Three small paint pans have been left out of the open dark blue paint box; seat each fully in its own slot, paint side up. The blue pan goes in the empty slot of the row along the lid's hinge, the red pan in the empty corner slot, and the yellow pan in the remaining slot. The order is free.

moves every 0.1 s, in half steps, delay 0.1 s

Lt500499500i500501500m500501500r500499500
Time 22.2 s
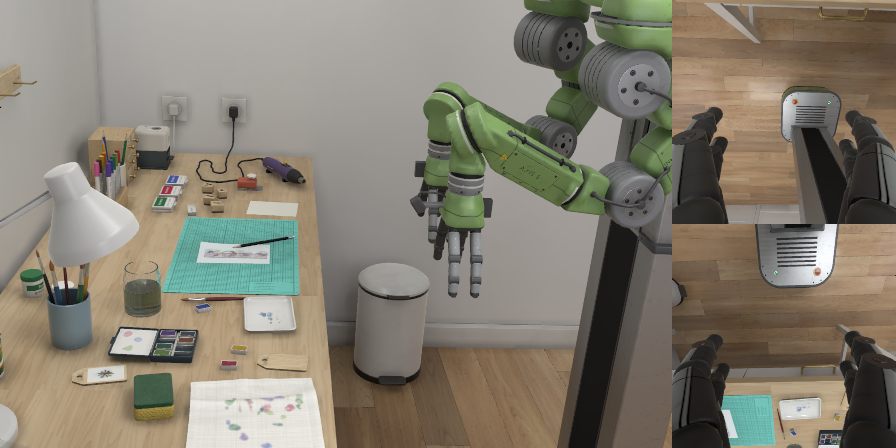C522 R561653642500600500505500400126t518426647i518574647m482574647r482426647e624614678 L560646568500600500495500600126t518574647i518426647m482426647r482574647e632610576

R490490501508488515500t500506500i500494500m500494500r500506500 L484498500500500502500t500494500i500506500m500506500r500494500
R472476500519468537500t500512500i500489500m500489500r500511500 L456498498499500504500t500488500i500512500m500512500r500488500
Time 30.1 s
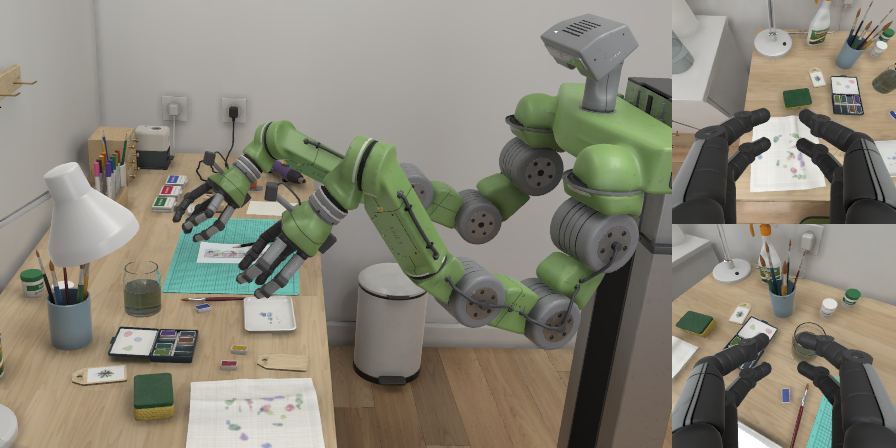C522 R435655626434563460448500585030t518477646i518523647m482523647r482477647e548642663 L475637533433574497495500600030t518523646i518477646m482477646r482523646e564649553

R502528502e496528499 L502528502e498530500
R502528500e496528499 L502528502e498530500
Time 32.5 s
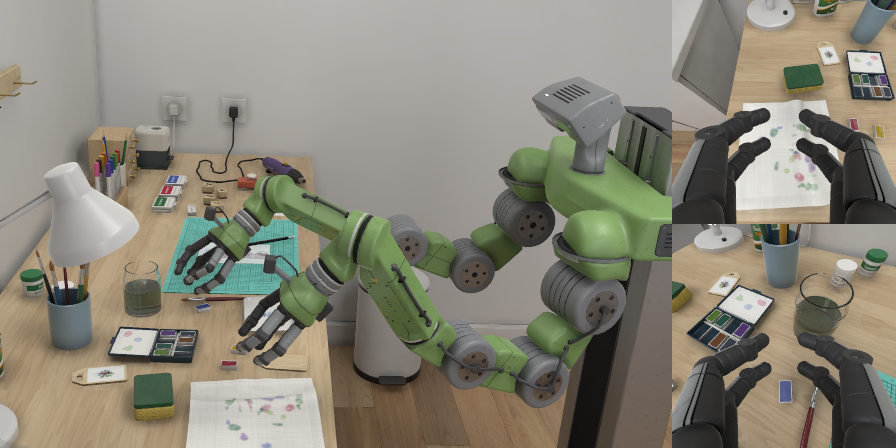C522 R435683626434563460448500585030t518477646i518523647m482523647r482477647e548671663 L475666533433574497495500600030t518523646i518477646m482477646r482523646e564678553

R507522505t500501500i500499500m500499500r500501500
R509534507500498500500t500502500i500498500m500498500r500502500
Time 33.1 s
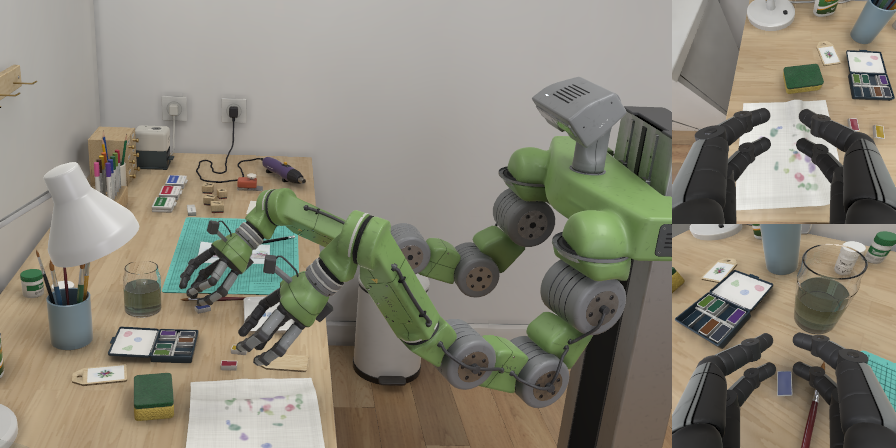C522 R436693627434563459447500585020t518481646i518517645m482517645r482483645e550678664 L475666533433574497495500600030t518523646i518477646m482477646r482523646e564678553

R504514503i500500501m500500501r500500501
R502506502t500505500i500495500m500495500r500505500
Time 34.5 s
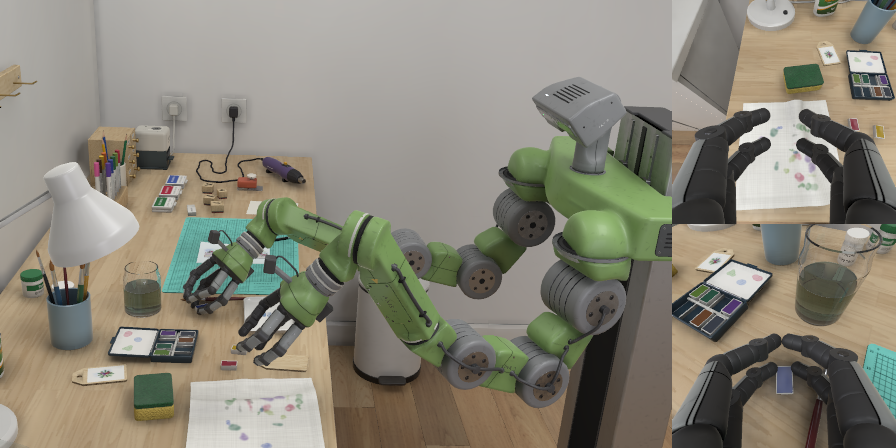C522 R437697627434563459447500585000t518490644i518506643m482515646r482485646e551680664 L475666533433574497495500600030t518523646i518477646m482477646r482523646e564678553

hold
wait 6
R501484496
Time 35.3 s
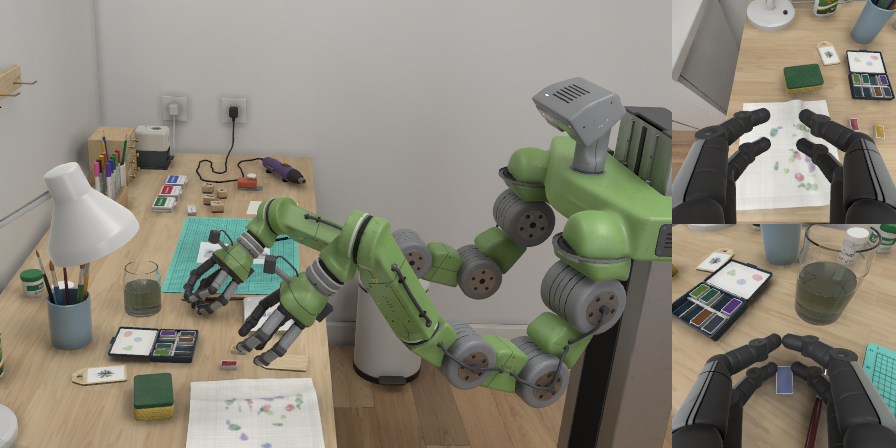C522 R437697627434563459447500585000t518490644i518506643m482515646r482485646e551680664 L475666533433574497495500600030t518523646i518477646m482477646r482523646e564678553

R498468488500502502500
R492454469497510508500
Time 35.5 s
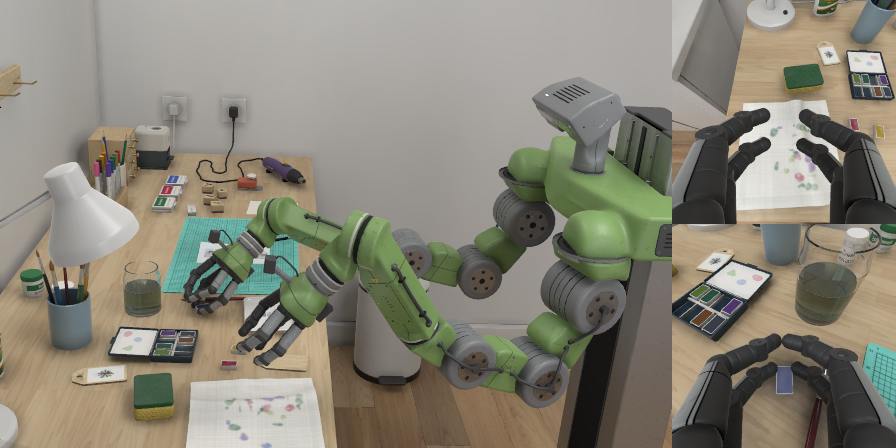C522 R437696627434563459447500585000t518490644i518506643m482515646r482485646e551680664 L475666533433574497495500600030t518523646i518477646m482477646r482523646e564678553

R488450446492522513500
R484460427491534519500
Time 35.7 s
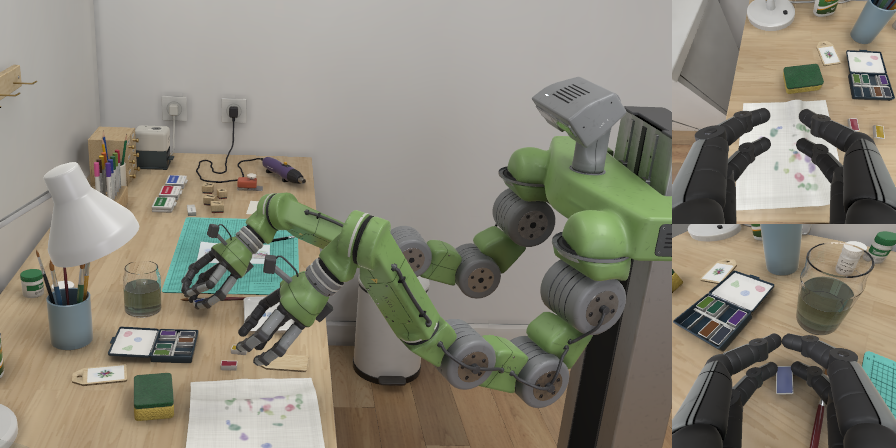C522 R435691624431561461450500587000t518490644i518506643m482515646r482485646e551678662 L475666533433574497495500600030t518523646i518477646m482477646r482523646e564678553

R480472416490542527500
R479484410491546531500
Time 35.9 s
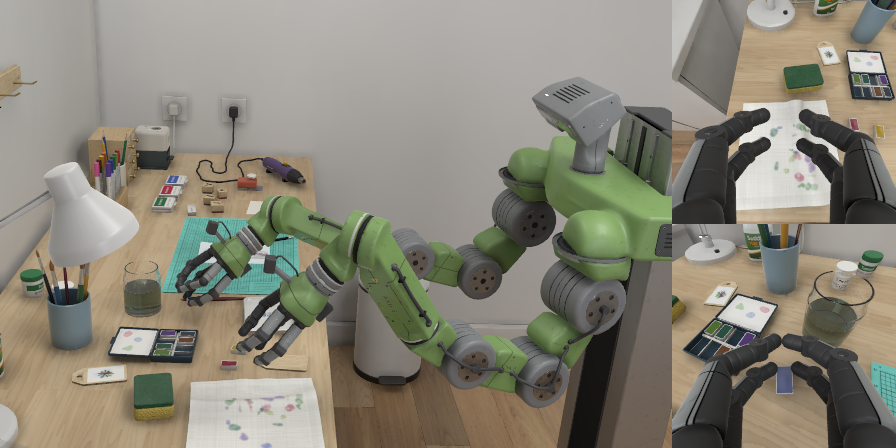C522 R433686617423556467461500592000t518490644i518506643m482515646r482485646e552678656 L475666533433574497495500600030t518523646i518477646m482477646r482523646e564678553

R481492408494544529500
R484502417494534525500
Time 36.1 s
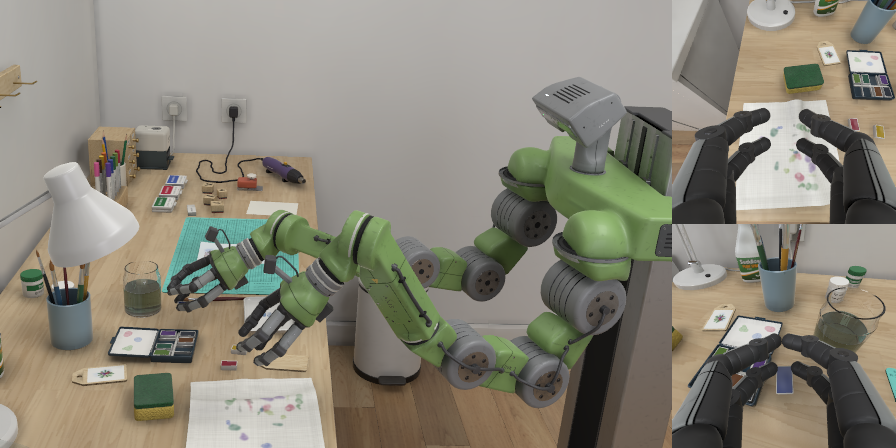C522 R430685607414546480477500597000t518490644i518506643m482515646r482485646e553679648 L475666533433574497495500600030t518523646i518477646m482477646r482523646e564678553

R486508431497524520500
R491514454498514512500
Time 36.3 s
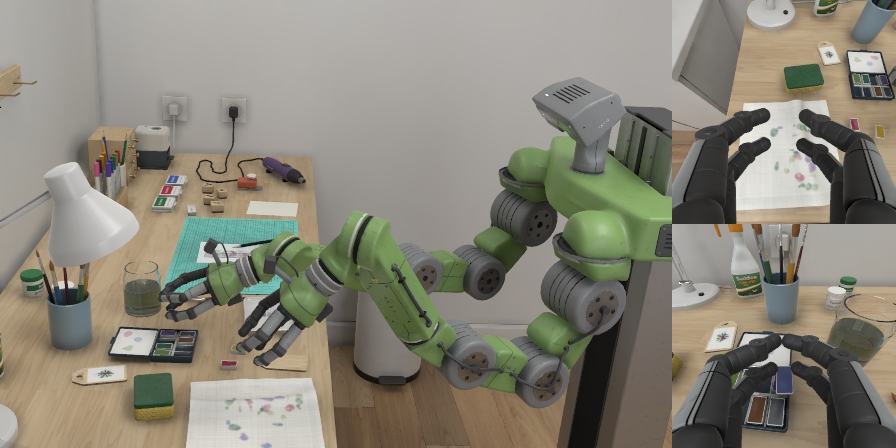C522 R428685598408538491490500599000t518490644i518506643m482515646r482485646e552679640 L475666532433574497495500600030t518523646i518477646m482477646r482523646e564678553

R496514475499506506500
R499512492
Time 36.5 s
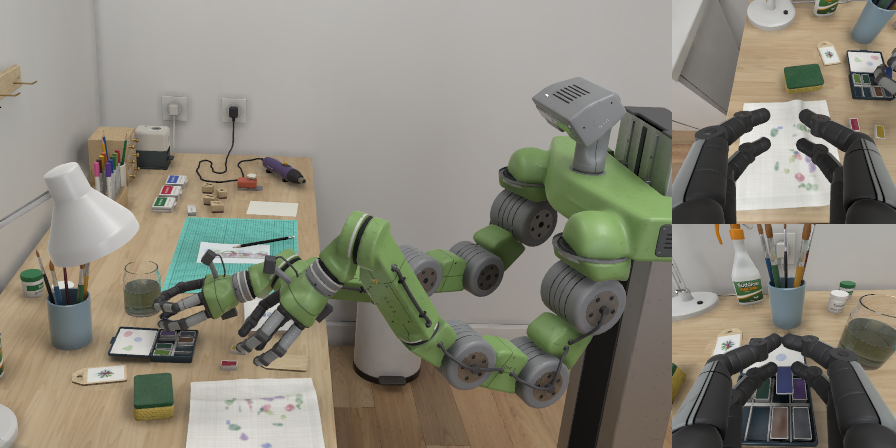C522 R426686593406534496496500600000t518490644i518506643m482515646r482485646e551678635 L475666532433574497495500600030t518523646i518477646m482477646r482523646e564678553

hold
hold
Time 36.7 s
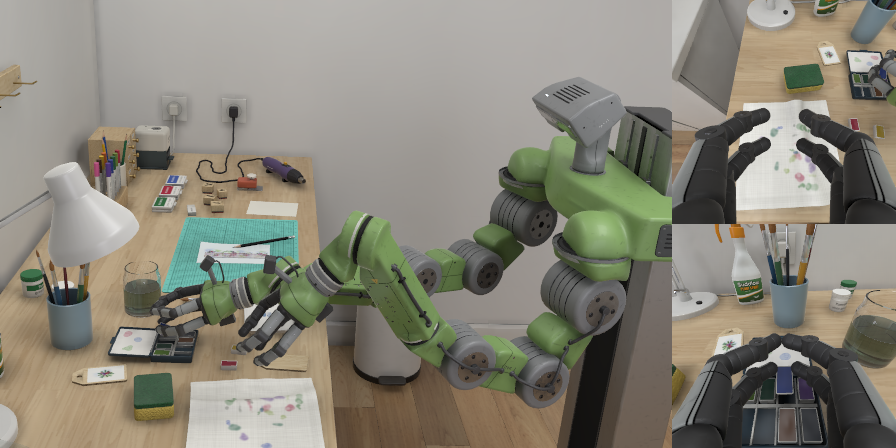C522 R426687592406533497497500600000t518490644i518506643m482515646r482485646e551677633 L475666533433574497495500600030t518523646i518477646m482477646r482523646e564678553

R504498503
hold
hold
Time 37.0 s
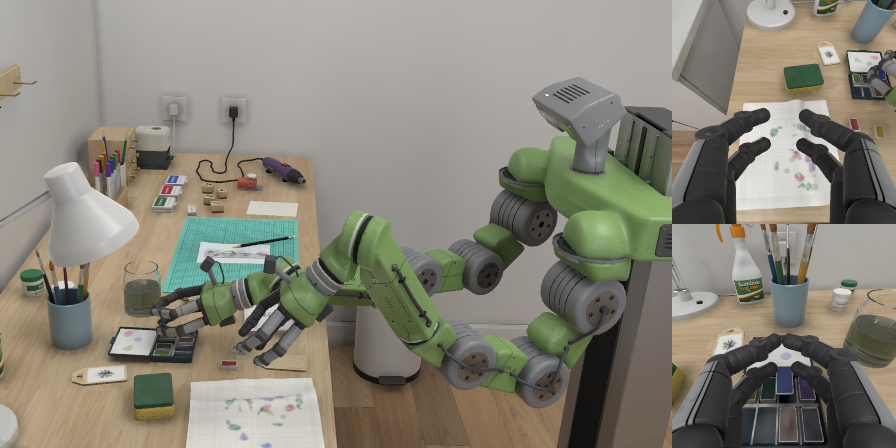C522 R426688591406533497496500600000t518490644i518506643m482515646r482485646e551678633 L475666532433574497495500600030t518523646i518477646m482477646r482523646e564678553

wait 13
R501506504501500496500
R501514506501500492500
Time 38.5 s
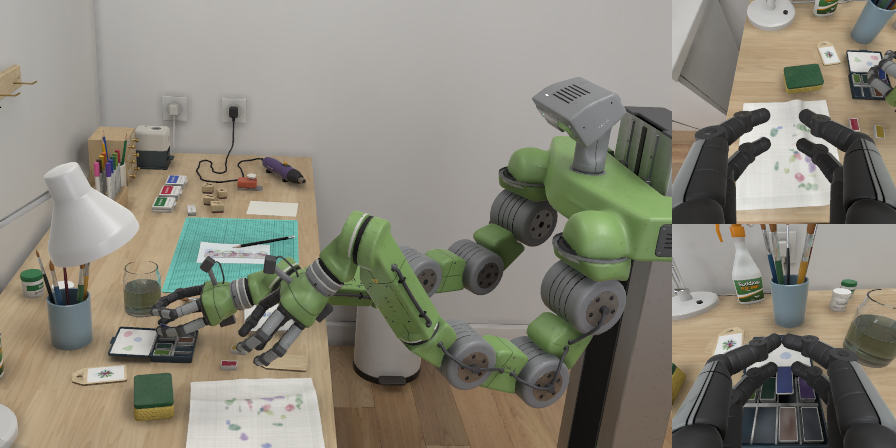C522 R426688592406533497496500600000t518490644i518506643m482515646r482485646e551678633 L475666532433574497495500600030t518523646i518477646m482477646r482523646e564678553

R501516506499500492500
R501516504
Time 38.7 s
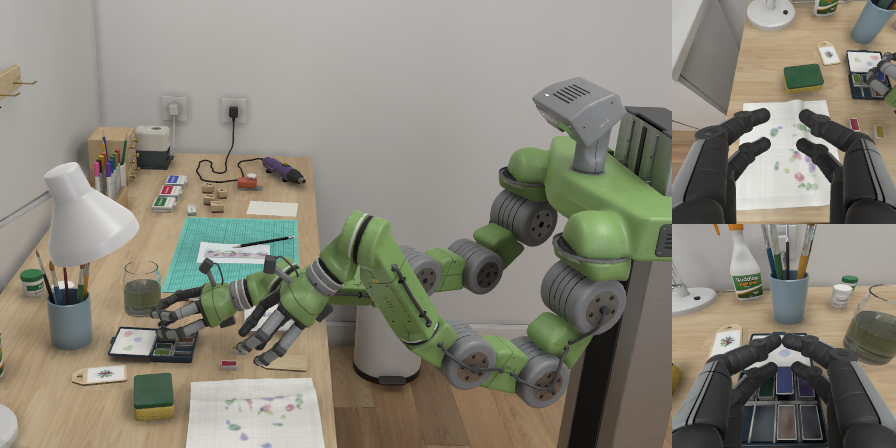C522 R426690592407536497496500600000t518490644i518506643m482515646r482485646e550677634 L475666532433574497495500600030t518523646i518477646m482477646r482523646e564678553

R501514504500500498500
R502510502
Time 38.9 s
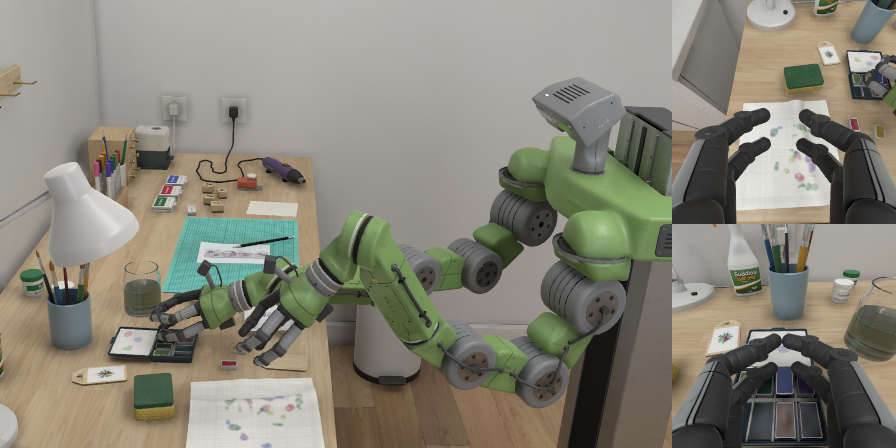C522 R426691592407537497496500600000t518490644i518506643m482515646r482485646e550677634 L475666533433574497495500600030t518523646i518477646m482477646r482523646e564678553

hold
hold
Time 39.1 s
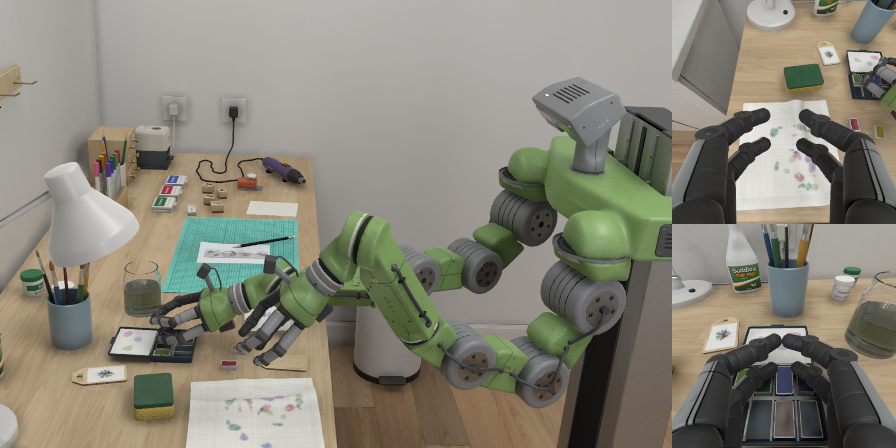C522 R426693592407538497496500600000t518490644i518506643m482515646r482485646e550677634 L475666533433574497495500600030t518523646i518477646m482477646r482523646e564678553

R504498503
hold
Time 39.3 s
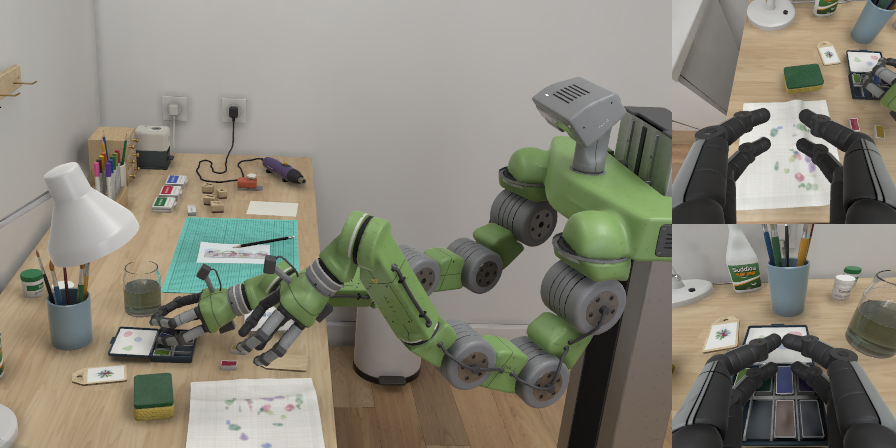C522 R426693592407538497496500600000t518490644i518506643m482515646r482485646e550677634 L475666532433574497495500600030t518523646i518477646m482477646r482523646e564678553

hold
R502498502
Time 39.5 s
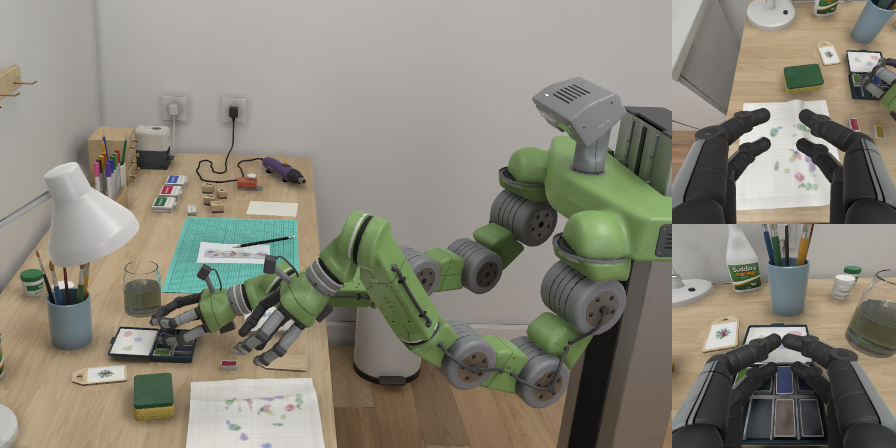C522 R426693592407538497496500600000t518490644i518506643m482515646r482485646e550677634 L475666533433574497495500600030t518523646i518477646m482477646r482523646e564678553

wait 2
Rt500498500i500503501m500493497r500507497
Rt500492502i500510503m500500499r500500499
Rt500488502i500515503m500506500r500494500
